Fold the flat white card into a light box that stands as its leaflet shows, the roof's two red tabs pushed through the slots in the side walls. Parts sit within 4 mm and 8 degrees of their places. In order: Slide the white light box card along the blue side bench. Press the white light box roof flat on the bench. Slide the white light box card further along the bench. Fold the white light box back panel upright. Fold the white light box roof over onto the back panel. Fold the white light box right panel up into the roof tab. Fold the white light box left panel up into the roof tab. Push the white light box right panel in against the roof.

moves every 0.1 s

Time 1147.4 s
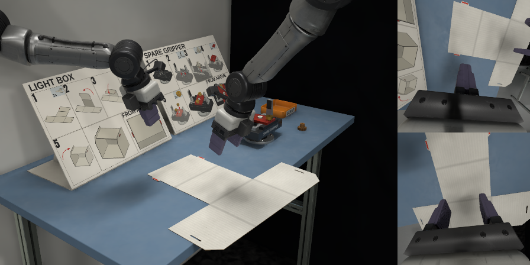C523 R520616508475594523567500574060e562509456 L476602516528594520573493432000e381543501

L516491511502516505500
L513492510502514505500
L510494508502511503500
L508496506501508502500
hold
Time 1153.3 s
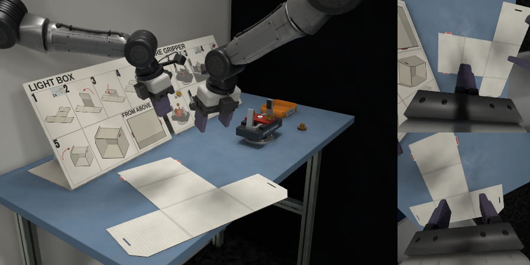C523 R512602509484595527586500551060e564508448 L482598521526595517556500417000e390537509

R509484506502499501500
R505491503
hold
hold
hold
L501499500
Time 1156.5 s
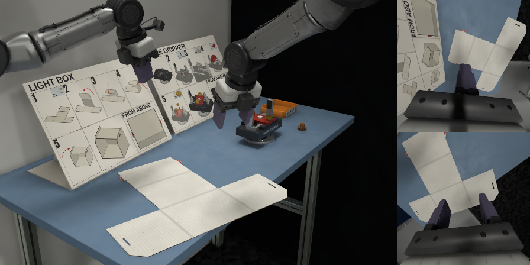C523 R525596497487594531592500540060e566505429 L472577524522595521569500427000e392550474

B500500442
B500500451
B500500467
B500500485
hold
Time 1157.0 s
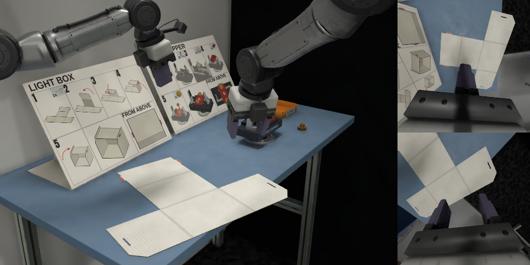C523 R531596484491594532596500527060e562505408 L483577517525595518559500419000e397550479

hold
hold
hold
hold
R500504500e500504500 L500504500e500504500
R500512500e500512500 L500512500e500512500
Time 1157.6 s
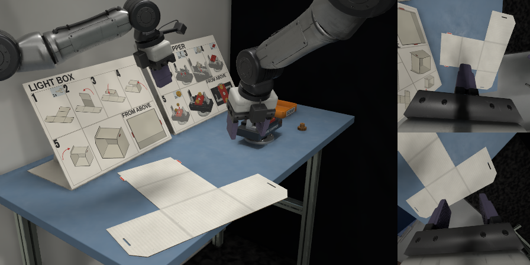C523 R531597484491594532596500527060e562505408 L483578518525595518559500419000e397550478

R500520500e500519500 L500520500e500519500
R500524500e499523501 L500524500e499521500
R500525500e498523501 L500525500e499521500
R500522500e499521500 L500523500e499520500
R500520500e500520500 L500520500e500520500
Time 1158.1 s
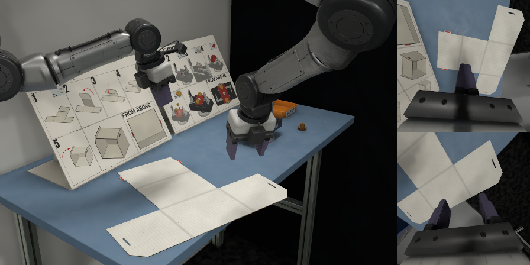C523 R531610484491594532596500527060e562517409 L482591517525595518559500419000e397561478

R500519500e501519500 L500518500e500520500
R500515500e502517499 L500514500e501520500
Re502510498 L500507500e501513500
L500501500
hold
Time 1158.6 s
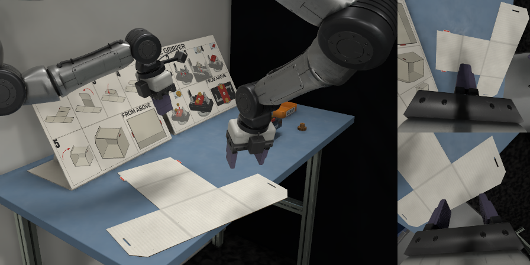C523 R531615484491594532596500527060e562524408 L482596518525595518559500419000e397569479

hold
hold
R500505511500496500500 L500512500
R501511523500492500500 L500525500
R502515535500488500500 L499537501
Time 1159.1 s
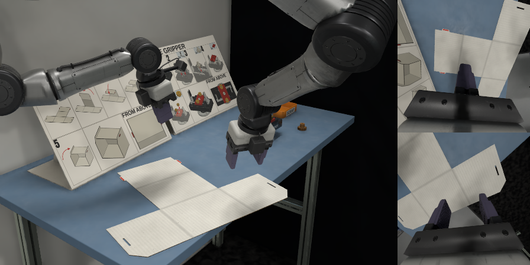C523 R531618491488594531594500535060e562526413 L482603518525595518559500419000e396569478

R503518541500485500500 L499544500
R503518543501485500500 L499545499
R503516539501486500500 L499540500
R502512529500489500500 L499531500
R502508519500493500500 L500520500
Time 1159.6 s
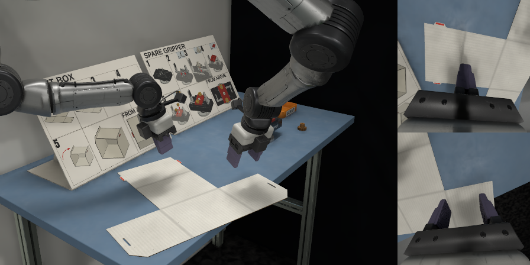C523 R532626511480594528582500557060e558532434 L482624518525595518559500419000e395569479

R501504509500496500500 L500511499
R500502503
L500501500
hold
hold
R500500500
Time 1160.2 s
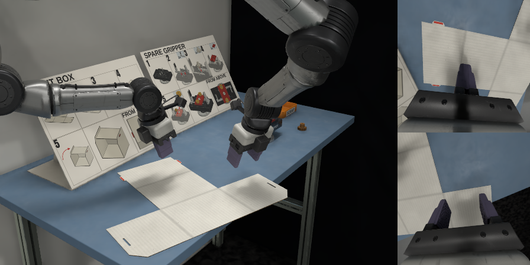C523 R533627512479594528581500559060e556533437 L482626518525595518559500419000e396569479

R501501500 L499500501
R503509502 L494502506500501503500
R504518504 L489504512500503506500
R505525505 L484506519500505508500
R506528505 L479507524500506510500
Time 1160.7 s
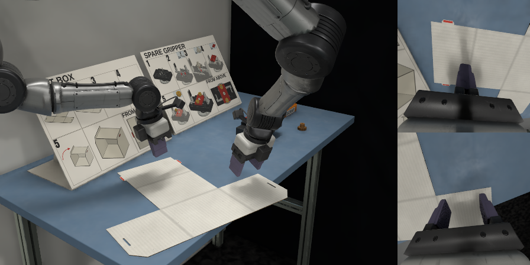C523 R535636514479594527581501559060e553536440 L476628524517597517554505416000e395569483

R505526504 L476508528499507512500
R502521502 L474508530499508513500
R501516500 L473509531500508513500
R500511500 L475510528500507512500
R500508499 L480514523499506510500
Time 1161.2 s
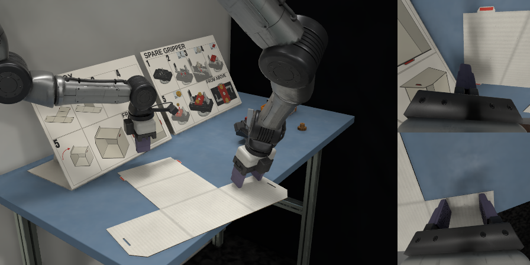C523 R536643515479594528581500559059e546542445 L463633539496599515539515409000e393567496

L485517517500504508500
L492516509500502505500
L497513503
L500508501
L500503500
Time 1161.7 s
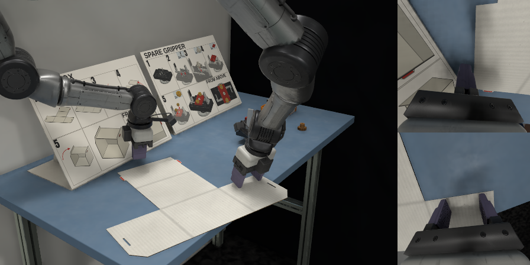C523 R536643515480594528581500559059e547542445 L460641543490598515536517408000e396566501

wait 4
L499499500
hold
hold
hold
L500505500
